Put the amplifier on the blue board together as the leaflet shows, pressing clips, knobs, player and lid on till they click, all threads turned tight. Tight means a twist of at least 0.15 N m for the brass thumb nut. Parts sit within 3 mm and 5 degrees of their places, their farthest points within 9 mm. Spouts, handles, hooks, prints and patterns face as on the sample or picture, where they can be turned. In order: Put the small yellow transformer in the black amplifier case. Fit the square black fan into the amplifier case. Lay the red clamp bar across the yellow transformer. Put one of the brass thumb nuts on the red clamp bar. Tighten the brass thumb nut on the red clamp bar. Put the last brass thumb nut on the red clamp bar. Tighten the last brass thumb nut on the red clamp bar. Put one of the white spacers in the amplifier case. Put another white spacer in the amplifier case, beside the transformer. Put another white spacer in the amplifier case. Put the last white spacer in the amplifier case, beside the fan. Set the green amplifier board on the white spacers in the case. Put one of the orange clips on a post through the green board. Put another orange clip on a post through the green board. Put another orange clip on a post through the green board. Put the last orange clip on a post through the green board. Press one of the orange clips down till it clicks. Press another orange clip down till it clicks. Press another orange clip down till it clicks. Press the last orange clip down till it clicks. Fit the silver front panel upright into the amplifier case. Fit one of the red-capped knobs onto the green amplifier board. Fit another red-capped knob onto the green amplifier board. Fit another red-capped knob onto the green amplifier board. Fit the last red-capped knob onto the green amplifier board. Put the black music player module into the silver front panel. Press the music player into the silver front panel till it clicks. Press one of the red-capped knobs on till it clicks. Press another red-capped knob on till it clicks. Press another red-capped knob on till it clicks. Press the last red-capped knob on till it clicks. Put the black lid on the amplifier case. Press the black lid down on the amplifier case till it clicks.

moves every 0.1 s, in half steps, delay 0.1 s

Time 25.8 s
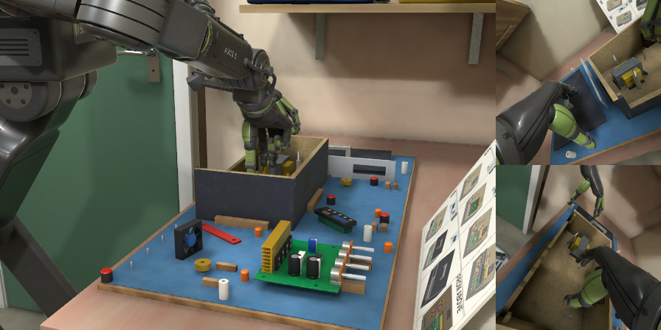C516 R504571495500600499537501593073t515503625i524590626m506591626r490540566l479539559e464496410 L512570564518598494406518529096t515512623i521394624m504394625r487393622l472396602e458492638

Ri500501500m500499500
Rt500497500i498505500m499487497
Rt500491500i495510500m498465482
Rt500487499i493512498m499460463
Rt500489498i494509497m501471455
hold
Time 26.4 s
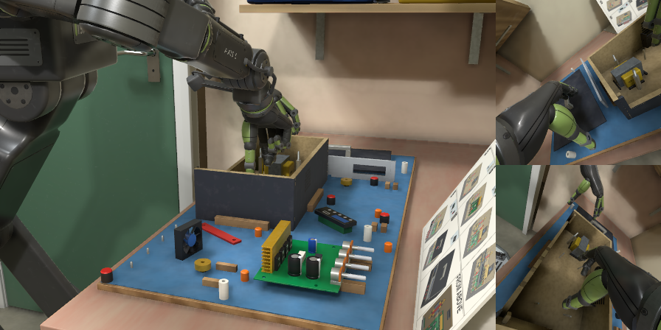C516 R504571495500600499537501593069t515491624i517602625m505550596r490540566l479539559e464496410 L512570564518598494406518529096t515512623i521394624m504394625r487393622l472396602e458492638

hold
hold
hold
Ri500504499
R496492497t500514501i500491500
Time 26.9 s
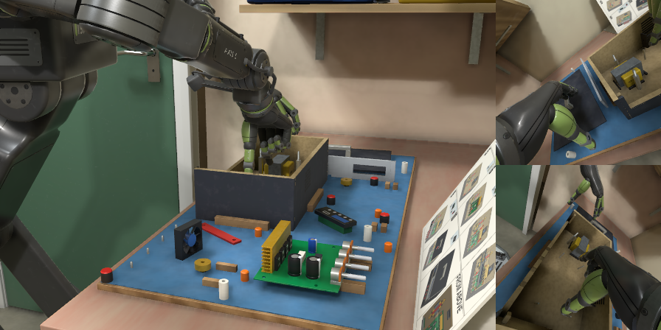C516 R504571495500600499537501593070t515488623i515602625m506543575r490540566l479539559e464496410 L512570564518598494406518529096t515512623i521394624m504394625r487393622l472396602e458492638

R495476493t500517502i500488501
R488458482500502498500t500515501i500487500
R475450462499506496500t500505500i500496500m500500499
R462454440497508493500
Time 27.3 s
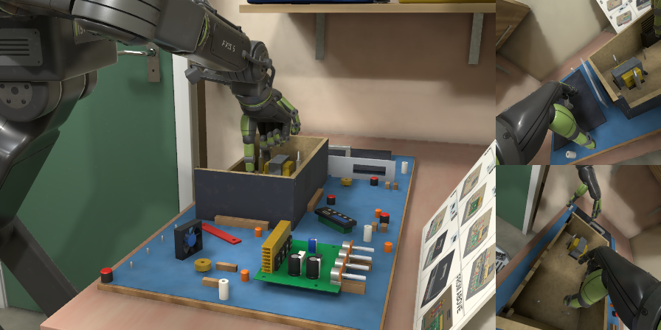C516 R503565493501600499538500592047t515505625i515589625m506543575r490540566l479539559e460492405 L512570564517598494406518529096t515512623i521394624m504394625r487393622l472396602e457492638

R454462427497508493500t500507500i500492500
R449472418497508493500t500502500i500498500e420478440
R447484416497510493500t500508500i500492500
R447492416495510493500t500498500i500502500
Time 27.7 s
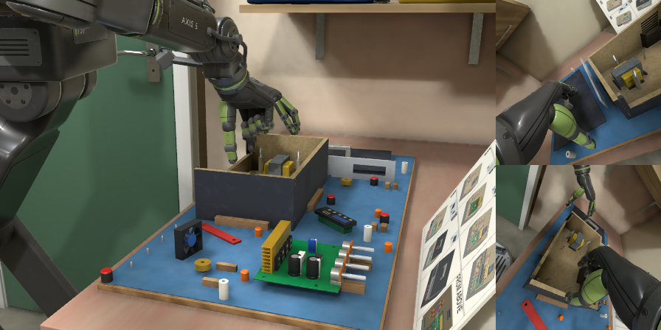C516 R494558476507600497544500590041t515509625i515585626m506543574r490540566l479539559e442488392 L512570564518598494406518529096t515512623i521394624m504394625r487393622l472396602e457492638

R447500416495510495500
R449508418497510493500
R451516418497510493500
R452526423495510495500
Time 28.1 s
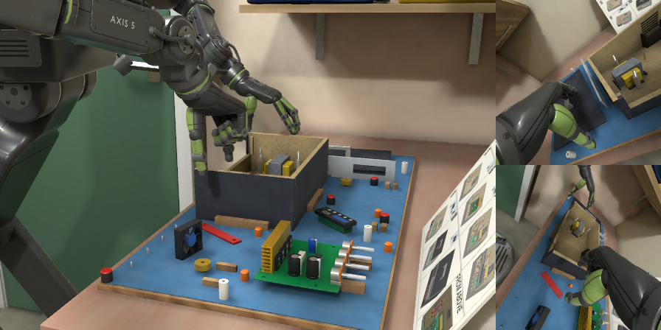C516 R483559458511599493551500586043t515507625i515586626m506543574r490540566l479539559e418489383 L512569564518598494406518529096t515512623i521394624m504394625r487393622l472396602e457492638

R457538431495508495500
R467544447497506495500
R482542469
R492534487
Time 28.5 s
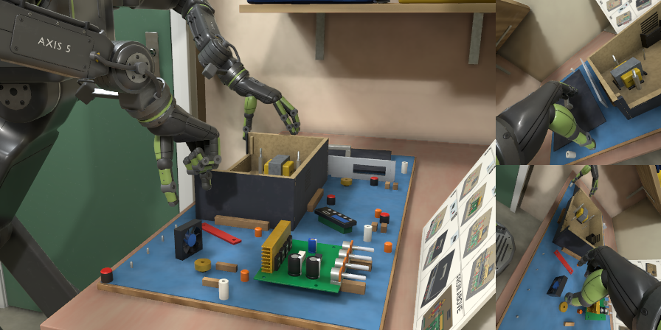C516 R475567444514598490556500583043t515507625i515586626m506543574r490540566l479539559e405491382 L512569564518598495406518529096t515512623i521394624m504394625r487393622l472396602e458492638

R496518497
hold
R500498502
hold
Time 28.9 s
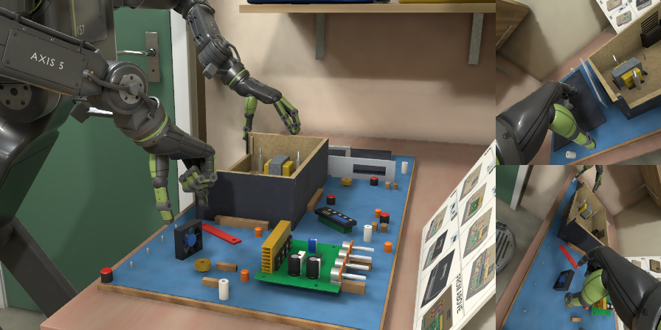C516 R474571444514598489556501583043t515507625i515586626m506543574r490540566l479539559e405491382 L512569564518598495406518529096t515512623i521394624m504394625r487393622l472396602e458492638

R498500500500502498500
R498508498
R498518498500502500500
R500526498
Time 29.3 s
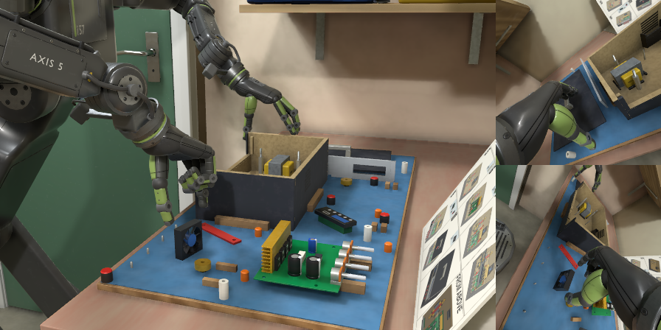C516 R474572443515598489557500582043t515507625i515586626m506543574r490540566l479539559e406491382 L512569564518598495406518529096t515512623i521394624m504394625r487393622l472396602e458492638

R500528500
R498520500
R498510500
hold
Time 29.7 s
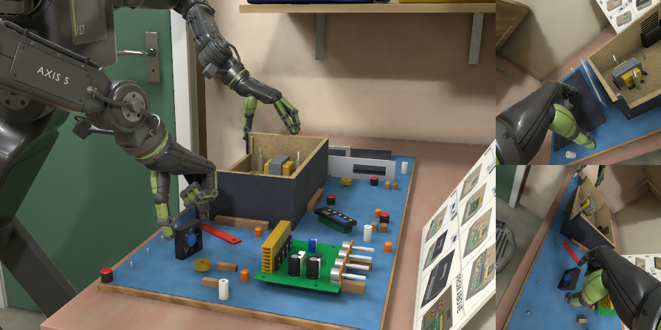C516 R475578443514598489557501582043t515507625i515586626m506543574r490540566l479539559e408493382 L512569564518598495406518529096t515512623i521394624m504394625r487393622l472396602e458492638

hold
Rt500502500i500497500
Rt500504500i500496500
Ri500496500
Rt500503500i500495500
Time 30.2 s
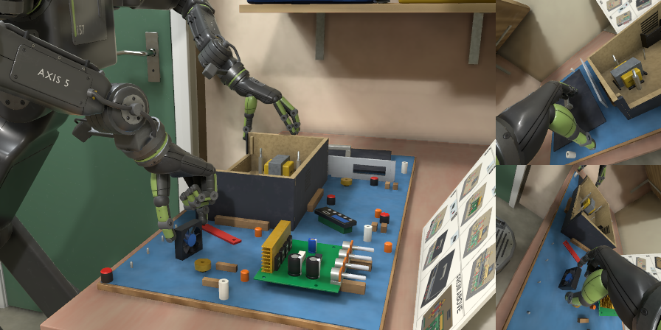C516 R475578443514598489557501582038t515510625i515582626m506543574r490540566l479539559e408493382 L512569564518598495406518529096t515512623i521394624m504394625r487393622l472396602e458492638

Rt500503500i500495500
Rt500503500i500495500
Rt500503500i500495500
Rt500504500i500495500
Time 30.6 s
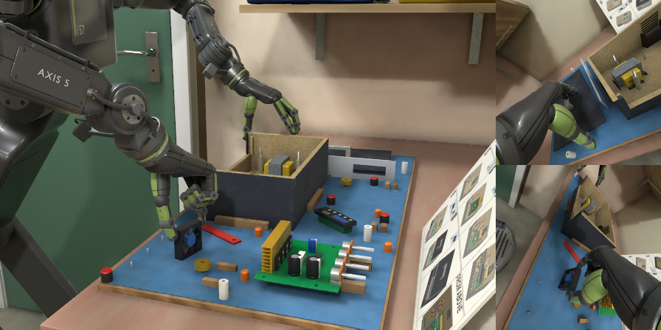C516 R475578443514598489557501582032t515513625i515576626m506543574r490540566l479539559e408493382 L512569564518598495406518529096t515512623i521394624m504394625r487393622l472396602e458492638

Rt500504500i500495500
Rt500502499i500497499
Rt501509499i501491498m500500498r500500498l500501499
Rt501516498i501485497m501500497r500500497l501500497
Rt501518498i501484497m501500497r500500497l501501497
Rt501518497i502482496m500500497r500500497
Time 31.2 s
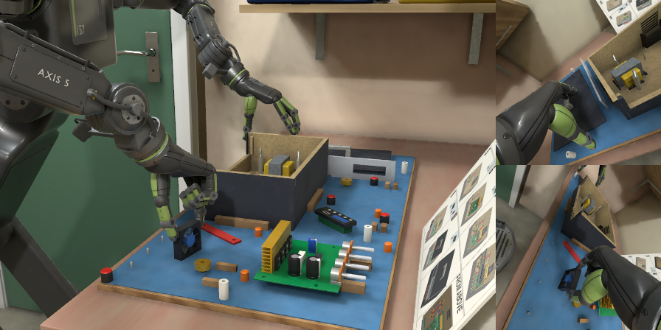C516 R475578443514598489557501582028t515515624i515574625m507543571r490540563l479539557e408493382 L512569564518598495406518529096t515512623i521394624m504394625r487393622l472396602e458492638

Rt501518497m500500497r500500497l500500498
Rm500500497r500500497l500500498
Rm500500497r500500497l500500498
hold
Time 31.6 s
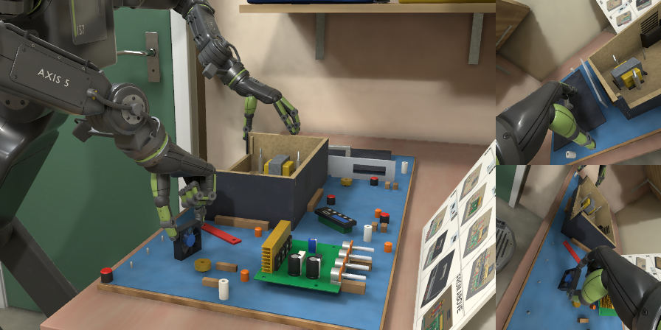C516 R475578443514598489557501582028t515515624i515574625m506543567r490540559l479540554e408493382 L512569564518598495406518529096t515512623i521394624m504394625r487393622l472396602e458492638

Rm500500497r500501498l500501498
R500492502
R500476502
R500456502m500501498r499501499l500501499
R502434502
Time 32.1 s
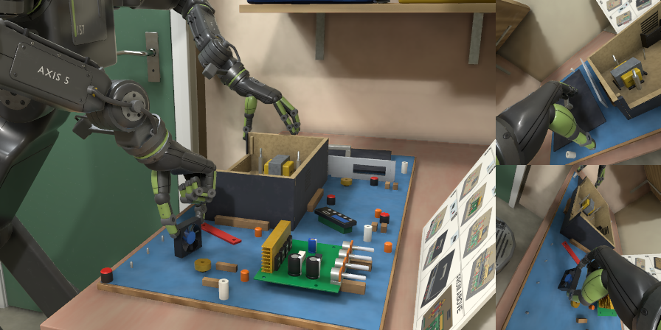C516 R475575443514598489557501582028t515515624i515574625m506543564r490541558l478541552e406492382 L512569564518598495406518529096t515512623i521394624m504394625r487393622l472396602e458492638

R507416509
R514406518500498500500m500501500r500501499
R526408528500494500500
R542420542500492500500e562480503 Le500500502
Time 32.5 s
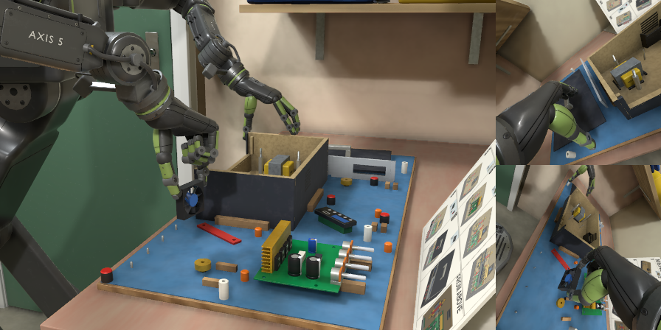C516 R478557446515598490556500583029t515515624i515574625m506545563r490542557l478542551e405489382 L512569564518598495406518529096t515512623i521394624m504394625r487393622l472396602e458492638

R557438555500490500500e594476509
R568460564500490500500e611476518
R571478571500490500500
R573486573500488500500
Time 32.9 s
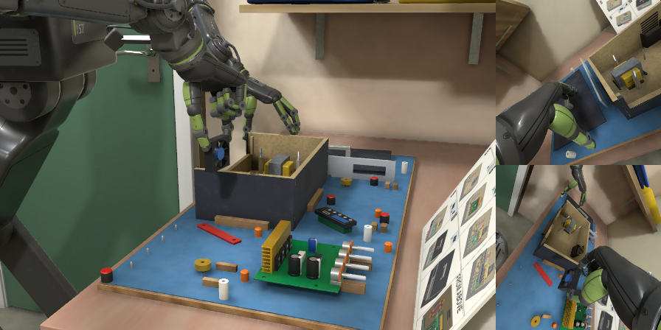C516 R491546458515598491550500587029t515516624i515574625m506545563r490542556l478542551e428484386 L512570564517598495406518529096t515512623i521394624m504394625r487393622l472396602e457492638

R572494575500488500500
R573500573500490498500
R571508571500490498500
R571518569500488498500e588506563
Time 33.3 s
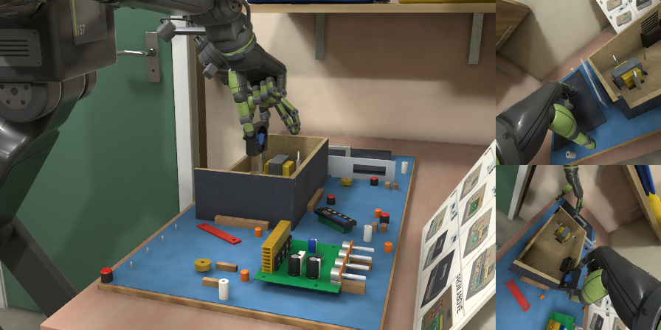C516 R507545474516598492543501590029t515516624i515574625m506545563r490542556l478542551e450483397 L512569564518598495406518529096t515512623i521394624m504394625r487393622l472396602e457492638

R566528564500488498500e574510561
R552534550502492498500e556518550 Le505498497
R532540533500494498500e539526538
R520534517e519520521 L498492498500500500500
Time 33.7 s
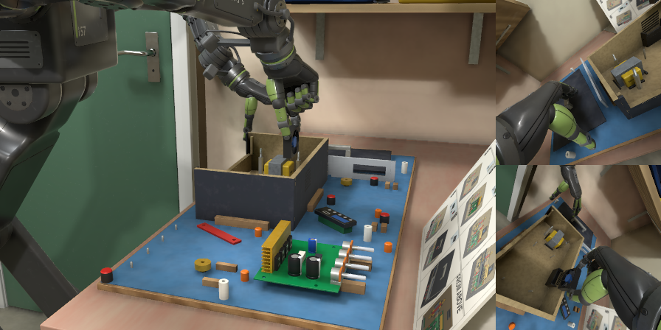C516 R520552487516599493536501593029t515516624i515574625m506545563r490542556l478542551e463487409 L512570564518598494406518529096t515512623i521394624m504394625r487393622l472396602e458491638

R507542505500498500500e512522514 L496500497
R504538503
R500534500
R498518500500500498500
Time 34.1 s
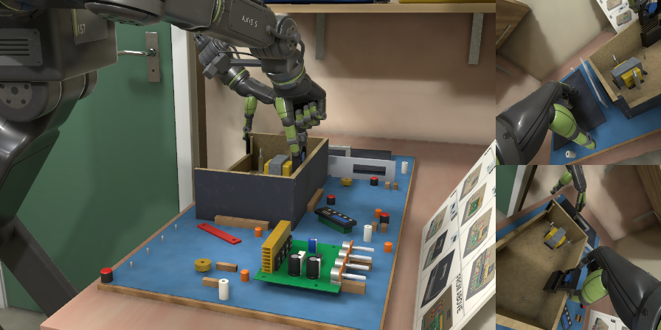C516 R522561489516598493534501594029t515516624i515574625m506545563r490542556l478542551e465491411 L512570564517598495406518529096t515512623i521394624m504394625r487393622l472396602e458491638

hold
hold
R496496497
R497498495
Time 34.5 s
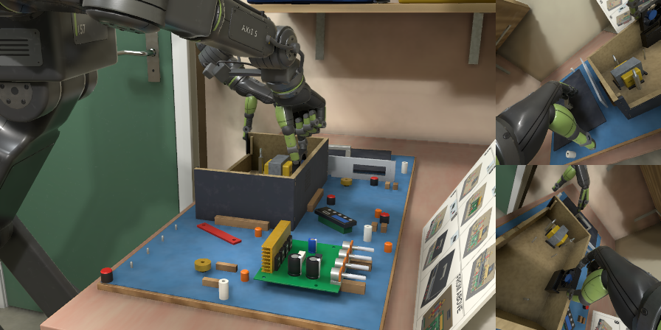C516 R522562489517598493534500594029t515516624i515574625m506545563r490542556l478542551e465492411 L512569564517598495406518529096t515512623i521394624m504394625r487393622l472396602e458491638

R497502495
R496504497502500500500
R496508497
R498512498
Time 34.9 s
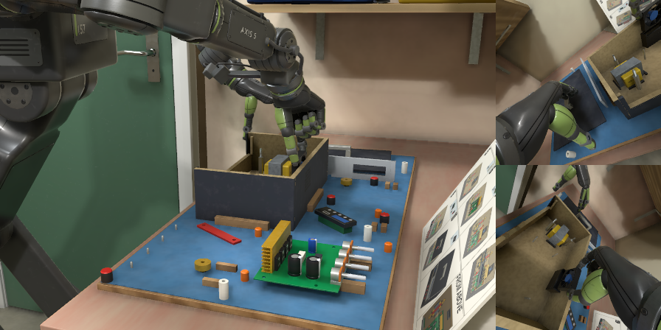C516 R522564489517598494534500594029t515516624i515574625m506545563r490542556l478542551e464492411 L512570564517598495406518529096t515512623i521394624m504394625r487393622l472396602e458491638

R498510498
R498506500
hold
hold
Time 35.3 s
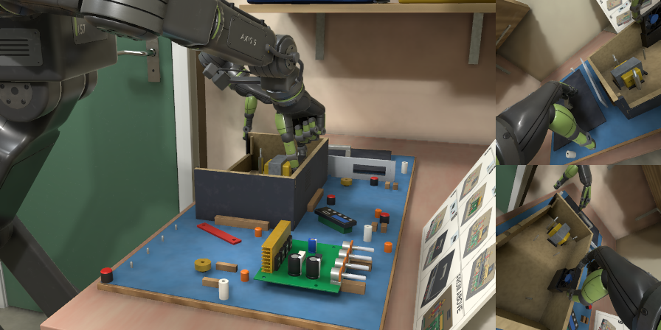C516 R522566488517598494534500594029t515516624i515574625m506545563r490542556l478542551e465494411 L512570564517598495406518529096t515512623i521394624m504394625r487393622l472396602e458491638

hold
R498500500
R498504500
R496512499
R496516497
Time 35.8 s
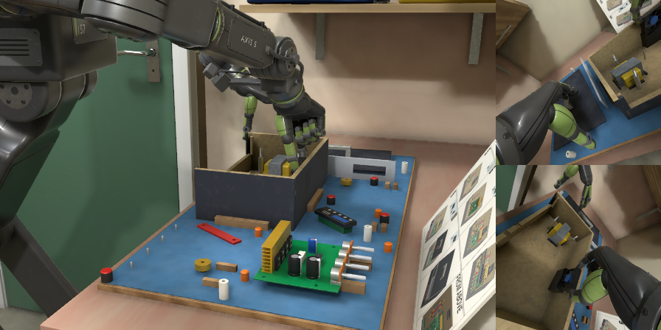C516 R522567488517598494534500594029t515516624i515574625m506545563r490542556l478542551e465494411 L512569564517598495406518529096t515512623i521394624m504394625r487393622l472396602e458491638

R498514498
R498508500
hold
hold
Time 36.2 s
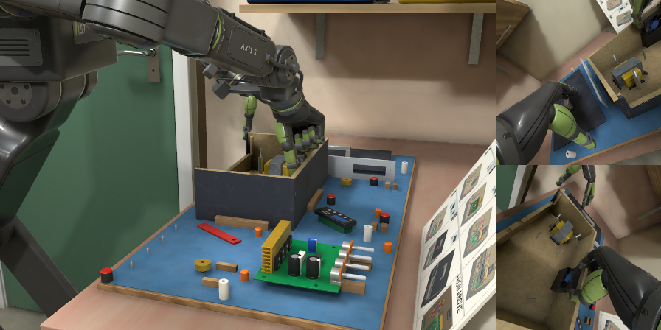C516 R522570488517598494534500594029t515516624i515574625m506545563r490542556l478542551e465496412 L512569564517598495406518529096t515512623i521394624m504394625r487393622l472396602e458491638

R498500498t500513498i501486498
Rt500505500i500495500
Rt500499500i500501500
Rt500497500i500503500
Rt500495500i500505500
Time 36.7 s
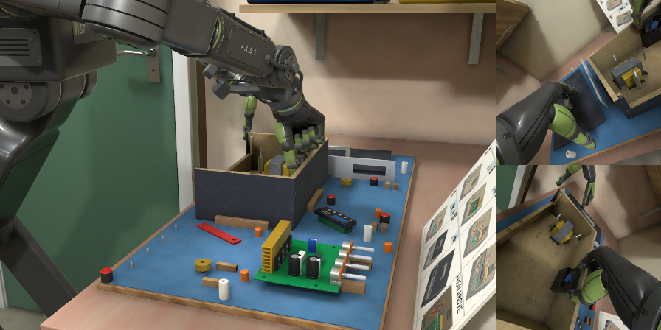C516 R522570488517598494534500594031t515514624i515576626m506545563r490542556l478542551e465496412 L512569564517598495406518529096t515512623i521394624m504394625r487393622l472396602e458491638

Rt500495500i500507500m500499505r500500503l500499501
Rt500497500i500505500m500499506r500499504l501497503
R498496500m500500506r500498507l501498505
R498494500m500500506r500499505l500499503
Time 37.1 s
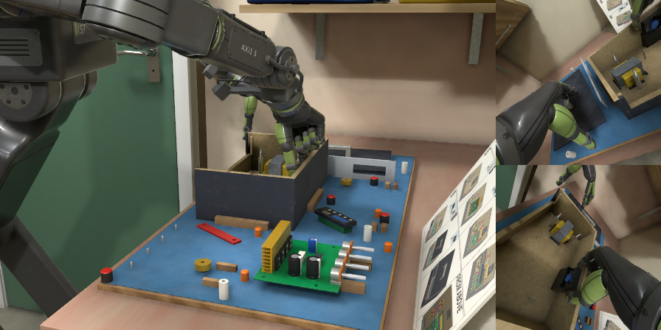C516 R522570488517598494534500594039t515510624i515582626m506544568r490541560l479539554e465496412 L512570564517598495406518529096t515512623i521394624m504394625r487393622l472396602e458491638

R498482500t500501500m500499505r500500504l500500502
R496470499r500500502l500500502
R496468499r500500502
R496470499t500501500m500500501l501500502
